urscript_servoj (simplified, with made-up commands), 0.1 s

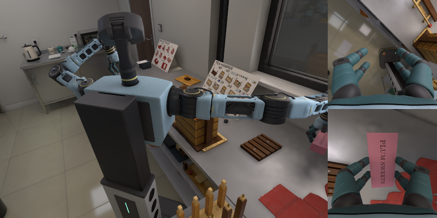R joints 82 86 -96 41 97 -71 71, 322 -779 118, 8 -15 -98, -45 -89 10, 50, tips 18 -32 131, 19 34 131, -19 33 131, -19 -33 131. L joints 101 77 -70 116 -74 102 -48, 413 298 342, 19 -15 -97, -2 -99 15, 61, tips 19 38 131, 19 -39 131, -19 -38 131, -19 38 131. Torso joints 722. Base. Camera -498 -382 753, 76 35 -54, 36 -93 -9
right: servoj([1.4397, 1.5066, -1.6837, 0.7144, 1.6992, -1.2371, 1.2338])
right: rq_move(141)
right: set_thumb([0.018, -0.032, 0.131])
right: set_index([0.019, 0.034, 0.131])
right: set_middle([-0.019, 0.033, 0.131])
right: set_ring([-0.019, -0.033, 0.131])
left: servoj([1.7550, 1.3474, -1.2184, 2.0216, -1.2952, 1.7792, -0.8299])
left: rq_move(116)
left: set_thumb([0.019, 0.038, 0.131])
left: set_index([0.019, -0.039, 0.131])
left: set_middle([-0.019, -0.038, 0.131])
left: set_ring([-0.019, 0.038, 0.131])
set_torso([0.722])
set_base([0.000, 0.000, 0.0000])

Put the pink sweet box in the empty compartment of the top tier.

right: servoj([1.4459, 1.5155, -1.6809, 0.7294, 1.6900, -1.2404, 1.2408])
right: rq_move(175)
right: set_thumb([0.018, -0.020, 0.128])
right: set_index([0.019, 0.013, 0.126])
right: set_middle([-0.019, 0.013, 0.126])
right: set_ring([-0.019, -0.013, 0.126])
left: servoj([1.7568, 1.3492, -1.2169, 2.0240, -1.2929, 1.7810, -0.8288])
left: set_thumb([0.019, 0.039, 0.131])
set_base([0.000, 0.000, 0.0003])
